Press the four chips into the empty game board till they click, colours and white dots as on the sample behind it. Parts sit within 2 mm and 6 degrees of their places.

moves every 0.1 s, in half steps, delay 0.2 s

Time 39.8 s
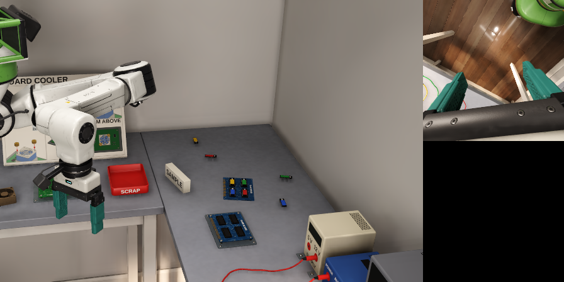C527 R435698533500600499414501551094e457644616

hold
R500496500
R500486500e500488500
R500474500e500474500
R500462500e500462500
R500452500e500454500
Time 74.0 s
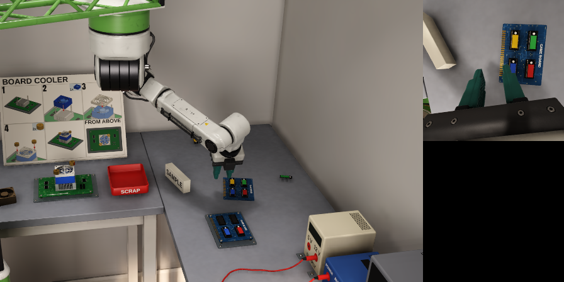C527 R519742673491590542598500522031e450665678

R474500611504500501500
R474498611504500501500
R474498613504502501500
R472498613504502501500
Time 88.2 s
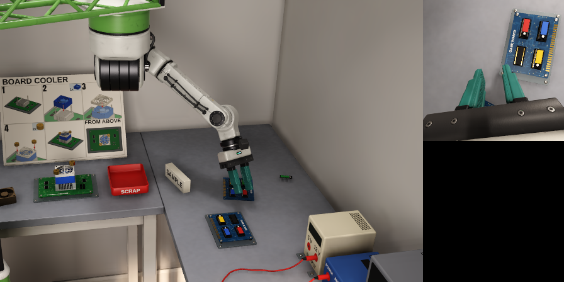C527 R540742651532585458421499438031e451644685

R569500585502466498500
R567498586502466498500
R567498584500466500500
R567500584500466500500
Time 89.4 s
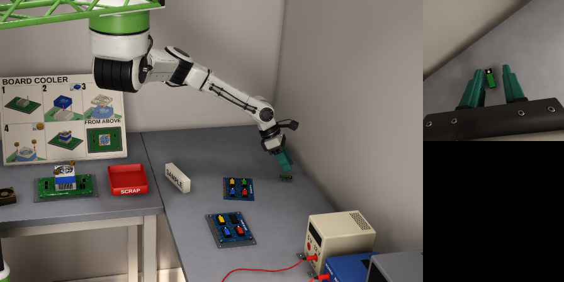C527 R578750699550586490481499402031e479655678

R500514500
R500504500
hold
R500500500
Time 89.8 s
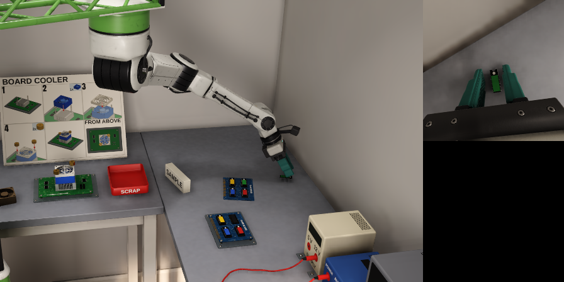C527 R580755701551586494489499401031e483658675

R500502500
R500508500
R500514500500498500489
R500514500
R500508500
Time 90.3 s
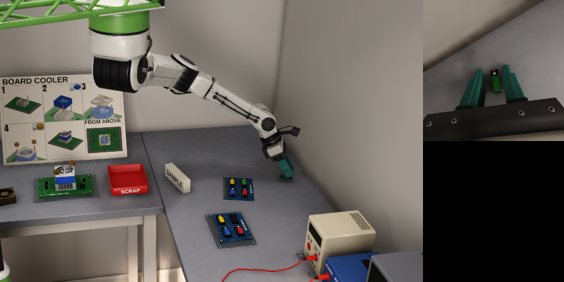C527 R580756701551586494489500401031e483659674

hold
hold
R500500500500500500493
hold
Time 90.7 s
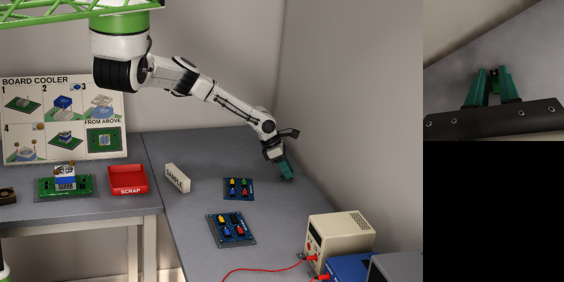C527 R580758701551586494490500401020e484661673

hold
R498502498
R498504498500500500485
hold
hold
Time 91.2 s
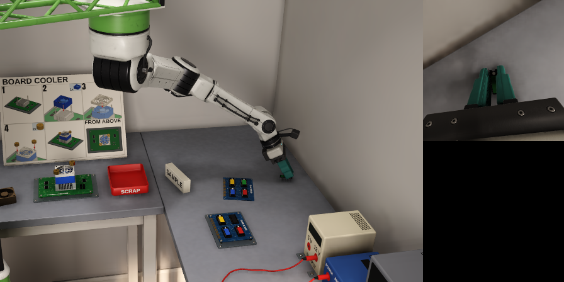C527 R580758701551586494490500401013e484661673

hold
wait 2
R500490498
R498474498502498500500
R496452497502492500500
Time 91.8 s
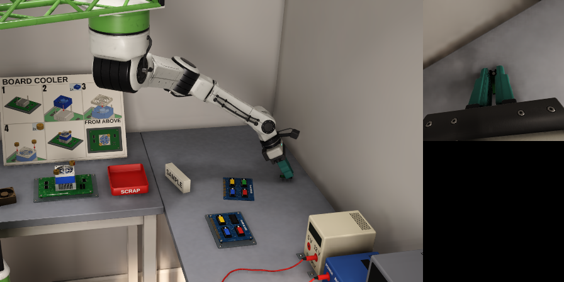C527 R580757701551586494490499401012e484660674

R491442492500482500500e466448530
R483446480498476500500e448470527
R476456469498470500500e433502520
R471470460498466500500
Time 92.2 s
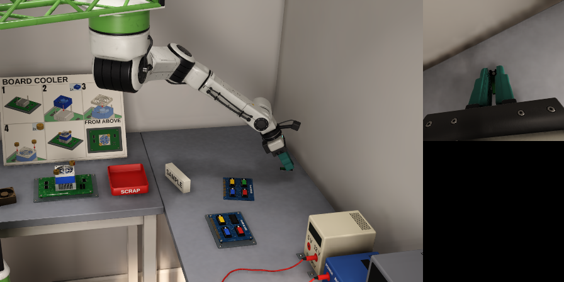C527 R578748700551586500498501400012e480653678

R466484453500464500500
R463494450500462498500
R463498448500460498500
R463500450500460500500
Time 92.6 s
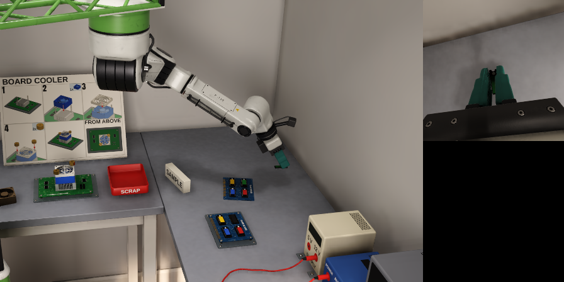C527 R571742690550586513526500403012e462660680

R461500450500462500500
R461500450500462500500e476548475
R461500448500462500500e487534481
R461500448500462500500e494534480
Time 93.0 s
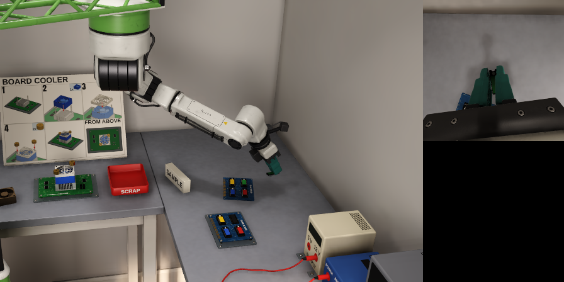C527 R564742680545586525549500413012e456670676

R461502450500462500500e495542475
R461500450500460502500e504534478
R461500448500460502500e521504496
R461500448502462500500e531486508
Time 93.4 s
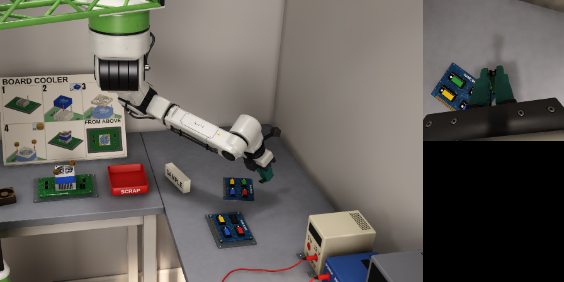C527 R555742670537586536571499430012e453678671

R461500450502462500500e530490504
R461502448500462502500e526510491
R461500448498462502500e525518485
R459502447500462500500e531510490
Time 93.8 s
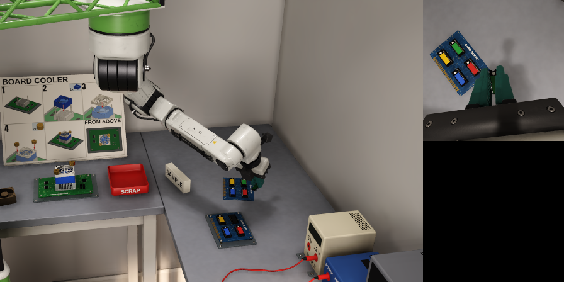C527 R546742657523585547590500456012e459679670

R461500448500462500500e538500493
R461500450500462502500e542496494
R461500450500462502500e542498494
R461504450500462500500e541500490
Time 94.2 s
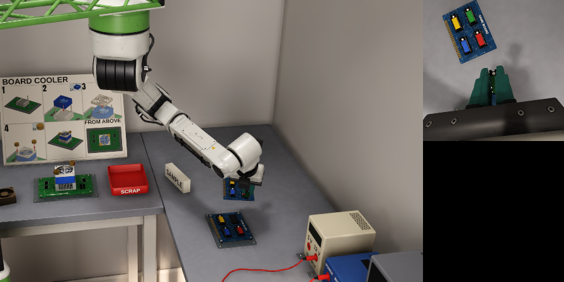C527 R539742648512586550598499479012e464680668

R462514452500460500500e539504487
R469524459500462500500e536508485
R477534471500464500500e523520478
R487532483500472500500
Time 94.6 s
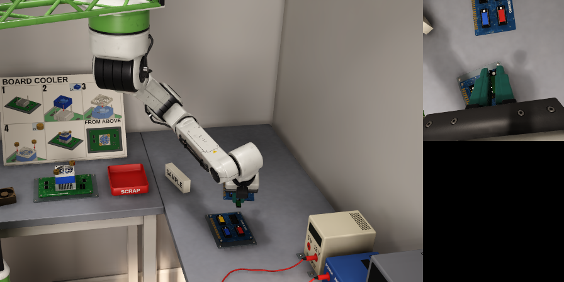C527 R531744637497586552600500506012e472680667

R495526493500482500500
R500516498
R500506500498498500500
R500500500
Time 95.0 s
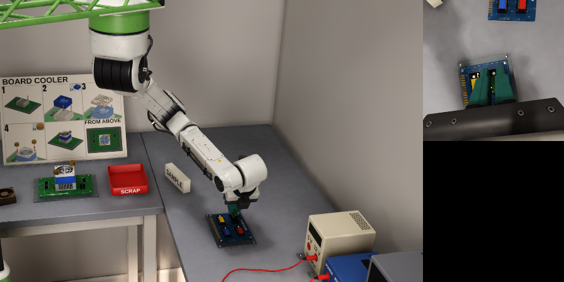C527 R528751634488585551597500524012e475684662

R500498500500500500500
hold
R500504500
R498510502
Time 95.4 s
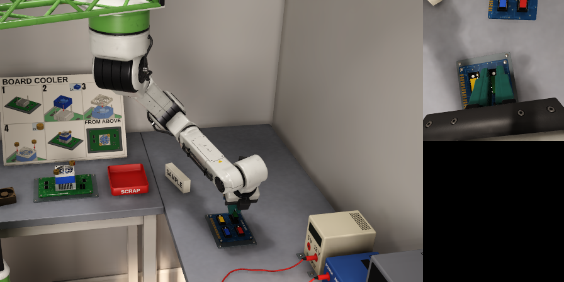C527 R528751634488586550597500524012e475685662

R498512502
R498510500
R500506500
R502504500
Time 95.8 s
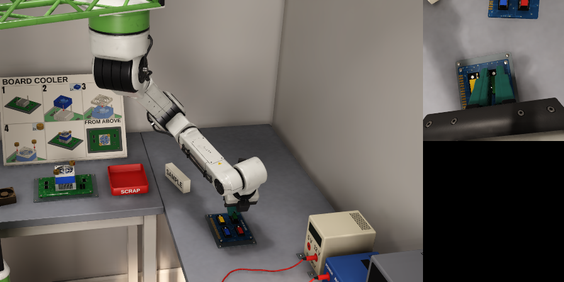C527 R528753635488586550597500524012e475685662

hold
R498502500
hold
R500502500
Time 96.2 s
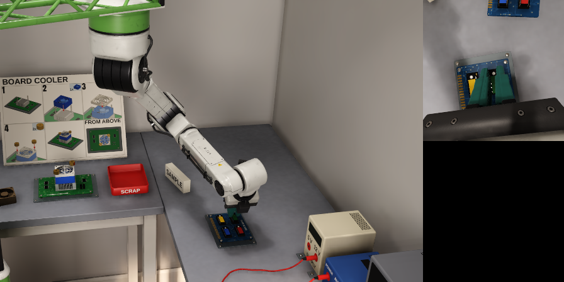C527 R528754635487586550597500524012e475685662

hold
R500502500
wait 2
R500508500
R500514500
R500520500
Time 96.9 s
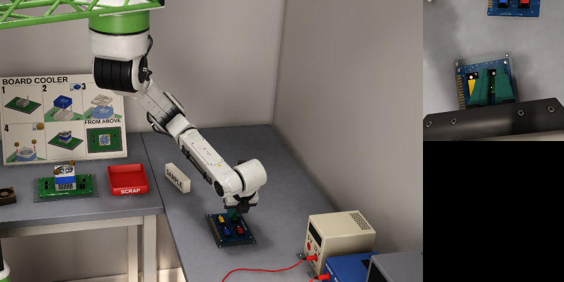C527 R528754635488586550597500524012e475685662

R498524500
R500526500
hold
hold
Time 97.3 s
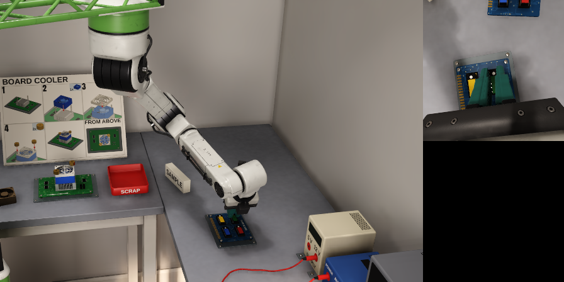C527 R528755634488585551597500524012e475685661

R500516500
R500508500
R500502500
R500496500
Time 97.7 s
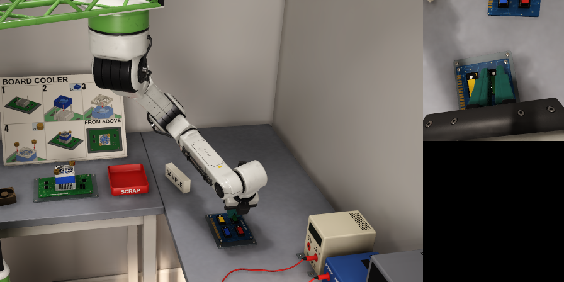C527 R528755634487585551597500524012e475686661

R500494500
hold
hold
R500494500500500500519
hold
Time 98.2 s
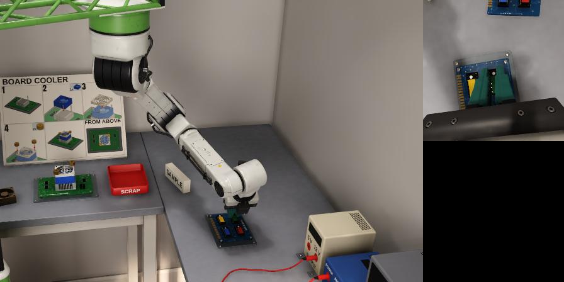C527 R528755634487586550597500524012e475685662

hold
hold
hold
hold
hold
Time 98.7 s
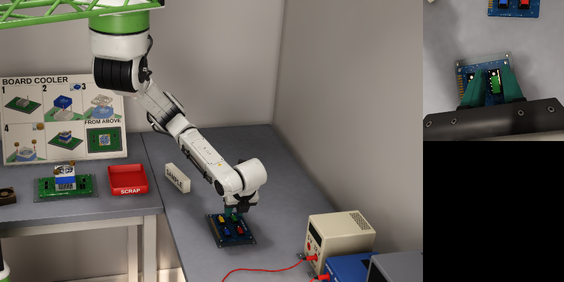C527 R528754635488586550597500524031e474685662

hold
R500486500
R500470500500500500540
R500448500500500500540e507478516
R500430500500500500540e519456526
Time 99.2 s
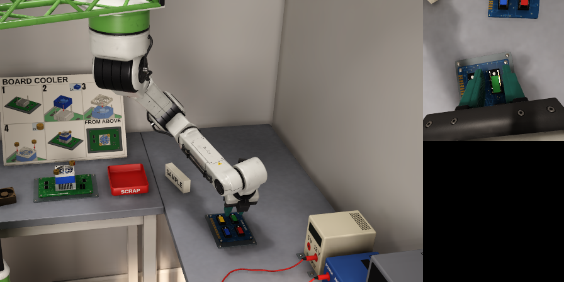C527 R528752635488586550597500524031e474685662

R500420500500500500540e528440534
R500420500500500500540e536428536
R500434500500500500540e531436528
R500452500500500502534e525450519
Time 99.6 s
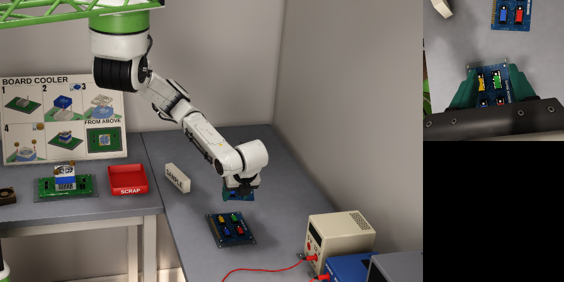C527 R528735635488586550597500524060e480673669

R498476498e513474509
hold
hold
hold
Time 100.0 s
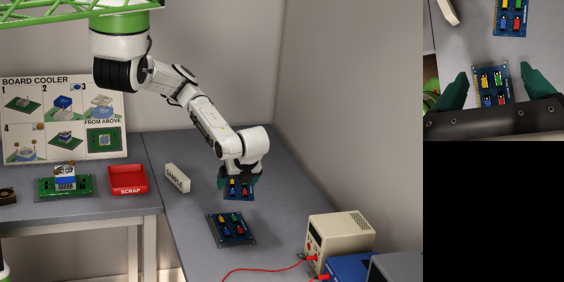C527 R528729634488586550597500524094e483666671

hold
hold
hold
hold
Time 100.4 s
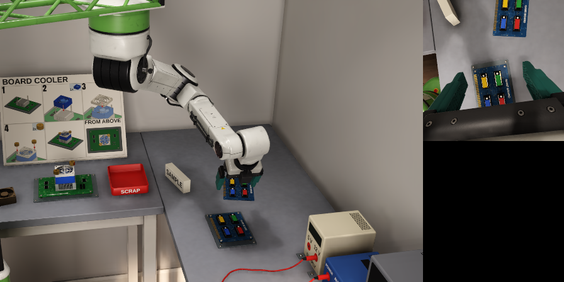C527 R528729634487586550597500524094e483666671

hold
R500498500
hold
hold
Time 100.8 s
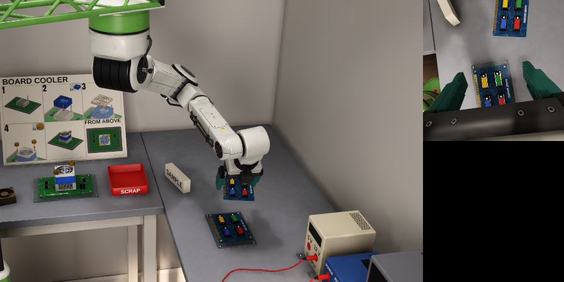C527 R528729634487586550597500524094e483666671

R500500500
done
